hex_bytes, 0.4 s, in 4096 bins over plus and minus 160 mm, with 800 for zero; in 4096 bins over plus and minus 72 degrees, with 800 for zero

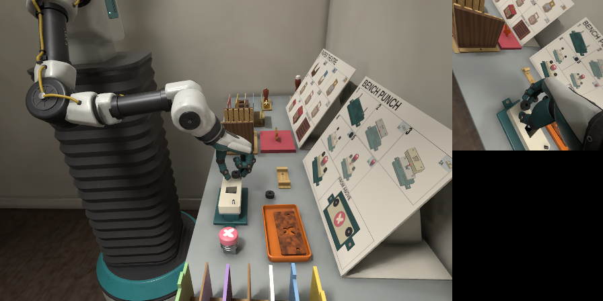R -3 390 606, -1 100 -1, 90 1 43, 26, tips 15 26 124, 24 67 126, 6 67 125, -10 41 66, -21 40 59. Base. Camera 460, -3 47 88, 100 7 0

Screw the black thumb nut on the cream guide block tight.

7F080E7FA7F87FA421F8580385B8008007AA7F48007AE802800800800800800800800800800
